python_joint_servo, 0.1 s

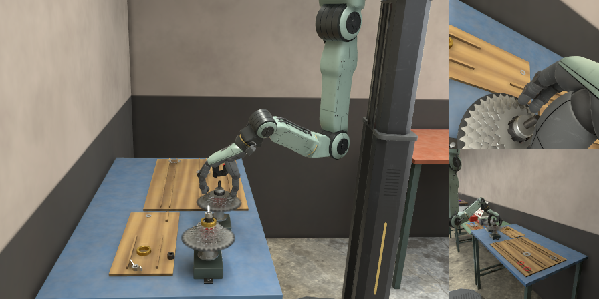R joints -41 -9 125 -29 -89 46, 431 192 143, 2 0 -100, 98 -19 2, 74, tips 19 9 148, 31 103 150, 8 103 150, -13 49 72. Torso joints 752. Base. Camera 298 1452 678, 9 -95 -30, -99 -10 2
arm.servo_j([-0.721, -0.163, 2.175, -0.506, -1.561, 0.798])
arm.gripper.move(0.074)
arm.move_thumb(0.019, 0.009, 0.148)
arm.move_index(0.031, 0.103, 0.150)
arm.move_middle(0.008, 0.103, 0.150)
arm.move_ring(-0.013, 0.049, 0.072)
torso.move(0.752)
base.move(0.000, 0.000, 0.000)

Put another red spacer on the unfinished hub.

arm.gripper.move(0.079)
arm.move_thumb(0.019, 0.007, 0.148)
arm.move_index(0.031, 0.105, 0.150)
arm.move_middle(0.008, 0.106, 0.150)
arm.move_ring(-0.013, 0.048, 0.078)
